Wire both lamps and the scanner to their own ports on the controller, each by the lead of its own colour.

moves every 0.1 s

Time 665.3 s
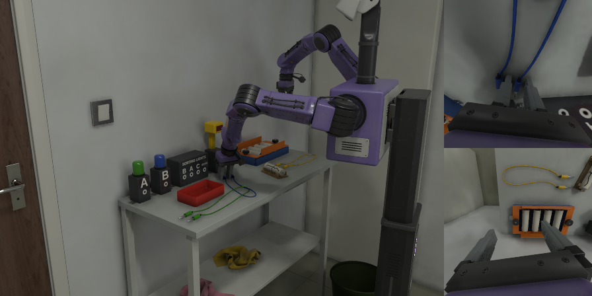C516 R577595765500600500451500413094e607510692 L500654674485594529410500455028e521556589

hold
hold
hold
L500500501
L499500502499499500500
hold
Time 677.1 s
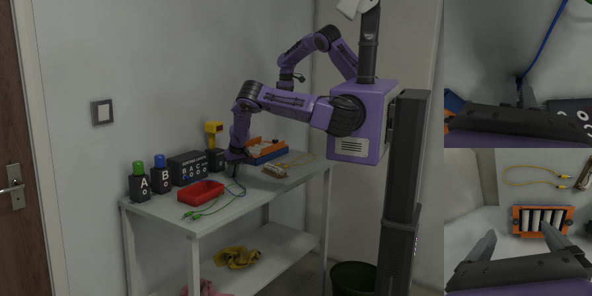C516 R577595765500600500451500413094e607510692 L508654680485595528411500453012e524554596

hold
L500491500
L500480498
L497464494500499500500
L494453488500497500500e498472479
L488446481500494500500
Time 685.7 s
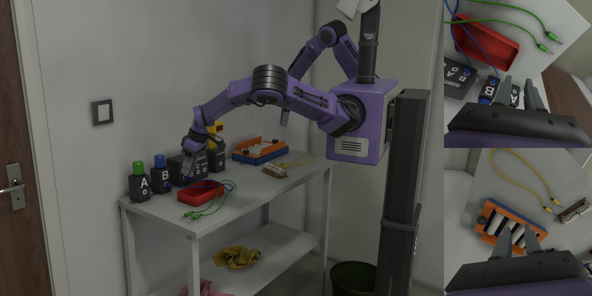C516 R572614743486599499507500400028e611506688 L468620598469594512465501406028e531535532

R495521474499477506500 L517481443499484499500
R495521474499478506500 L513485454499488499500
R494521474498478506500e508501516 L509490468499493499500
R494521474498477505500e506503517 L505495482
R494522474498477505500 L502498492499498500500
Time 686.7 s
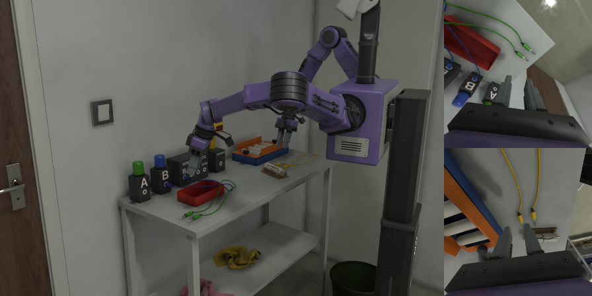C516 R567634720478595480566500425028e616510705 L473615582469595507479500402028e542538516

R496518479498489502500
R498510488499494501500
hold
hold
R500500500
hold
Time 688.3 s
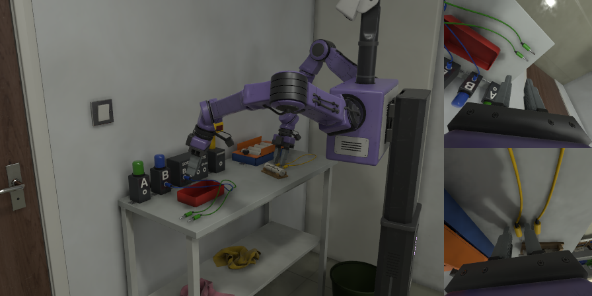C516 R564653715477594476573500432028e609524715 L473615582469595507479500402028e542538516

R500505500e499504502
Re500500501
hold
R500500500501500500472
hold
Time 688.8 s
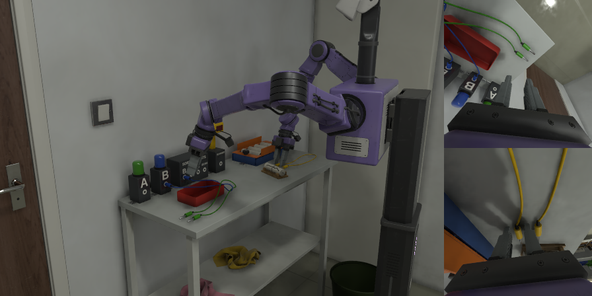C516 R564654715478594476573500432015e608525716 L473615582469595507479500402028e542538516

hold
hold
hold
hold
hold
Re504502505
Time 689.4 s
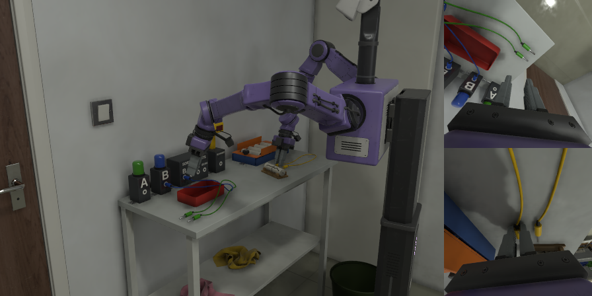C516 R564654715477595477573501432013e608525716 L473615582469595507479500402028e542538516

Re510503511
Re515505517
Re518506519
R500500500499500500500e518507519
Re517508517
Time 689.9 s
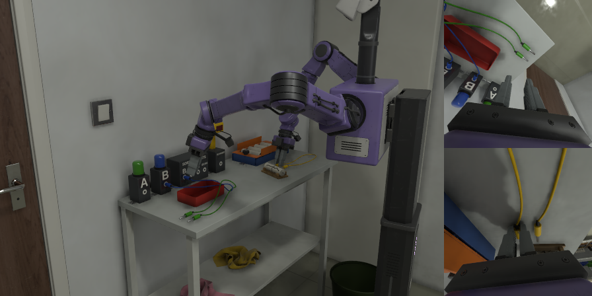C516 R564654715478594476573500432013e614527722 L473615582469595507479500402028e542538516

Re517509517
Re518509516
Re518511517
Re519512517
Re520514517
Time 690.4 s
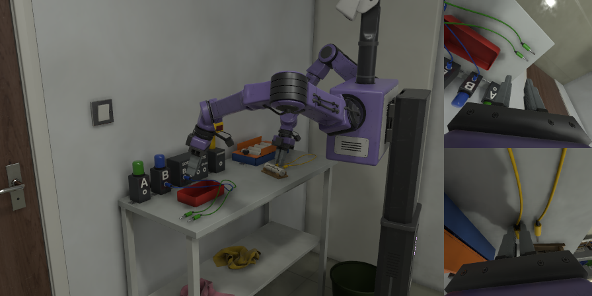C516 R564654715478594476573500432013e622531729 L473615582469595507479500402028e542538516

Re521516517
Re523519518
Re526523519
Re528527519
Re531532519
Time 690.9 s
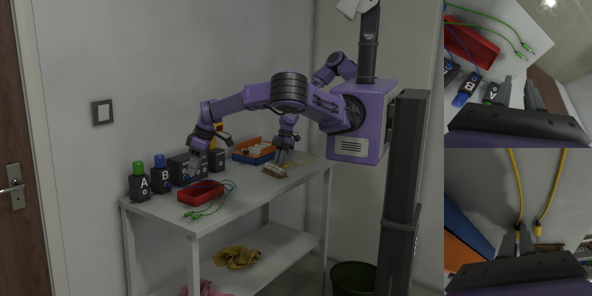C516 R564654715478594476573500432013e632540737 L473615582469595507479500402028e542538516

R500499500e529532516
R500491501e522517509
R499481500500501500500e515500502
R494470498500505500500e509485497
R489464495500510500500e504479494
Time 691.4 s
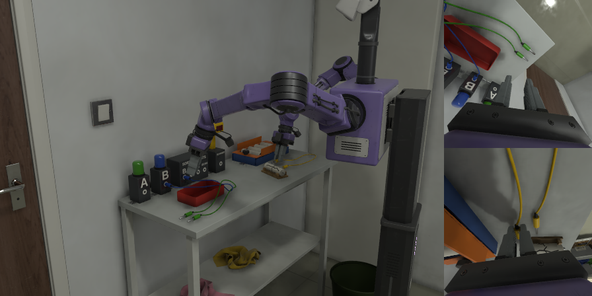C516 R563648715477594476572500430013e641545741 L473615582469595507479500402028e542538516

R484465493500516500500e497475491
R482470492500520500500e490472488
R480476492500522500500e483471485
R479480491500523500500e479472483
R479486491500523500500
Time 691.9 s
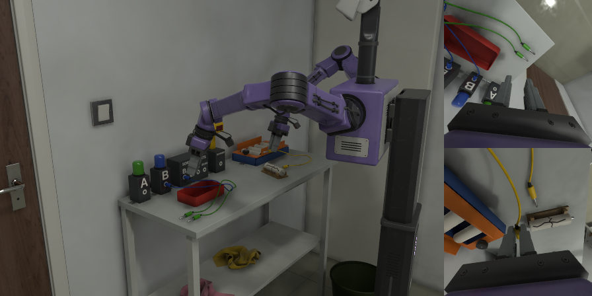C516 R554635711471595485546500411013e637533735 L473615582469595507479500402028e542538516

R480490490500523500500
R481493491500523500500
R480495491500523500500
R480497490499523500500
R479498489499523501500
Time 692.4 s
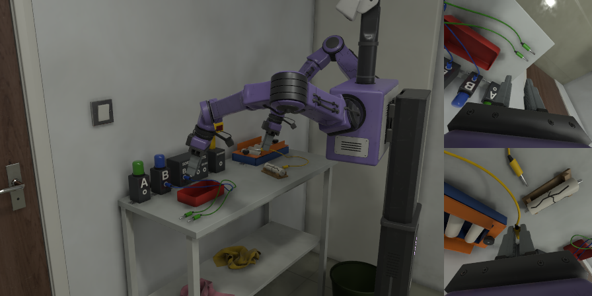C516 R546632707468595496512500401013e623522723 L473615582469595507479500402028e542538516

R478499489500523501500
R477501489500523500500
R475502489500523500500
R474503489500522500500
R475504490500522500500e470501465
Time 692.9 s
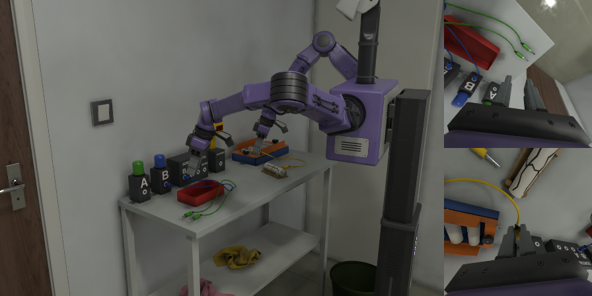C516 R535633702468595507477500403013e607517705 L473615582469595507479500402028e542538516

R477504491500523500500e474504468
R478504492500523501500
R477504492500523501500
R476505492500522500500e478513476
R475505492500520500500e480515481
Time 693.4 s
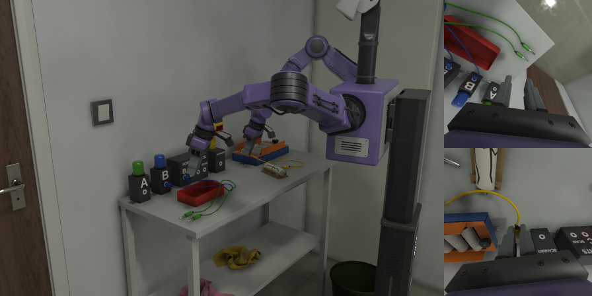C516 R524635698473595518445500416013e597520692 L473615582469595507479500402028e542538516

R478505493500516500500
R483504495500511501500
R490502497
hold
hold
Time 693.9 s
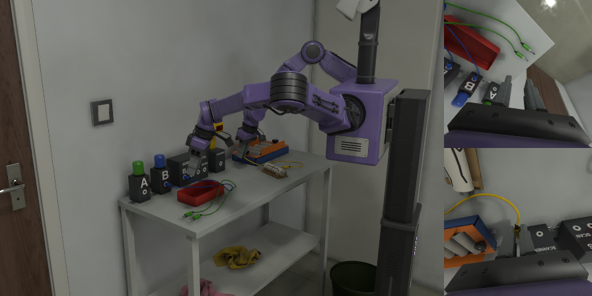C516 R519636696475594521435500424013e591525687 L473615582469595507479500402028e542538516

R501500500500500500500
hold
R499500499
R493502495
R487505489
R480509483500500499500
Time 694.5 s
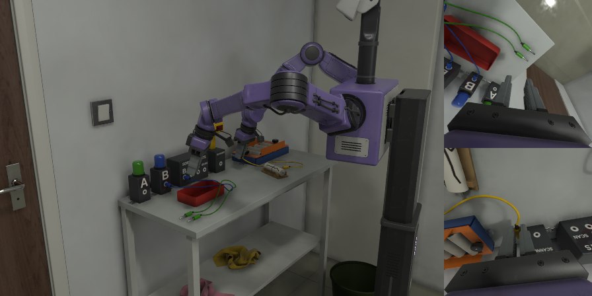C516 R516638694475594521435500424013e590526687 L473614582469595507479500402028e542538516

R475512479
R476513481
R480514487e488523499
R487514495e491520505
R492514500e494517508
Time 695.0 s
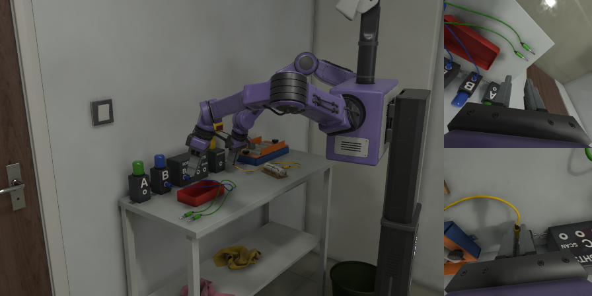C516 R507644688476595521435500424013e584536684 L473615582469595507479500402028e542538516

R495510503
R496505504
R496501504
R495499505
R493499506
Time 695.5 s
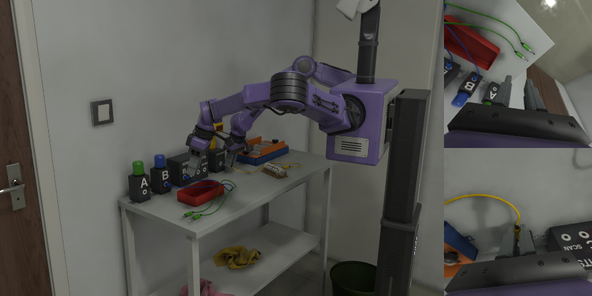C516 R505645690476595521435500424013e583540686 L473615582469595507479500402028e542538516

R491500508
R490500509
R489500510
R488500511
R488500511
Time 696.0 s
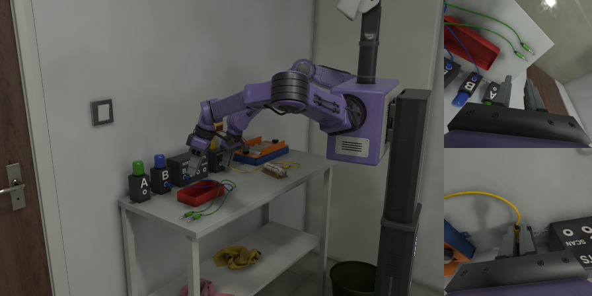C516 R502645692477595521435500424013e582544688 L473614581468595507479500402028e542538516

R487500512
R485501514 L498501502
R486501513
hold
R492500508
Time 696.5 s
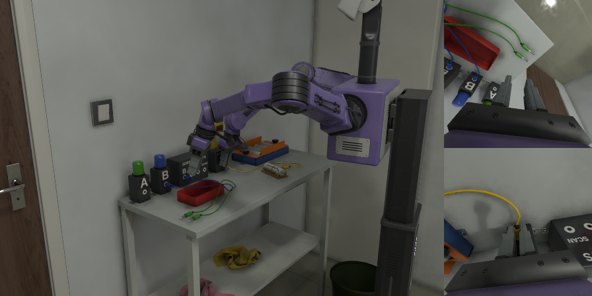C516 R500645694477595520435500424013e581547690 L474614581468595507479500402028e542538516

hold
hold
R497500504
R502500500
R503500499
hold
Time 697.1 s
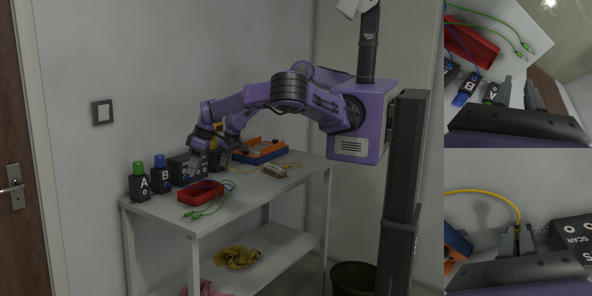C516 R500646694476595520435500424013e582544689 L473615582469595507479500402028e542538516

hold
hold
R501499500
R501499500500500500500
hold
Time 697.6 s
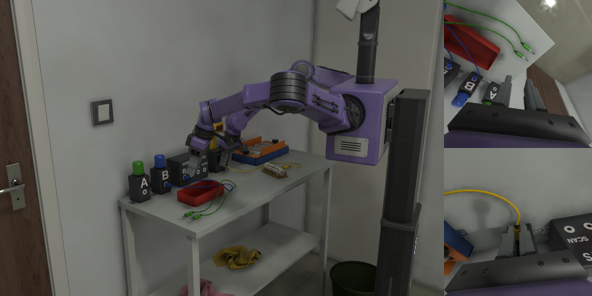C516 R500646694475595521435500424013e582544689 L473615582469595507479500402028e542538516

hold
R502499499500500500515
hold
hold
hold
